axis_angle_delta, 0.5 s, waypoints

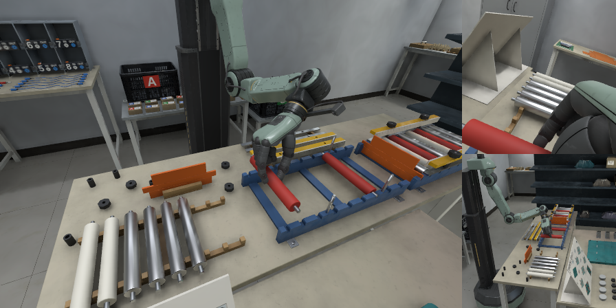R 636 -119 127, 34 -18 -92, -9 -98 16, 13, tips 20 35 148, 20 79 150, 8 55 76, -14 52 68. Base. Camera 937 -402 487, -71 38 -59, 46 89 2

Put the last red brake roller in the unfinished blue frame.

position: 0.7 12.5 1.8; rotation: 0.98 -0.15 0.09 6.8; gripper: 0.0; thumb: 0.3 3.0 -1.0; index: 0.5 -2.8 -1.1; middle: 0.0 -0.1 0.0; ring: 0.0 0.0 0.0
base: 0.0 0.0 0.0
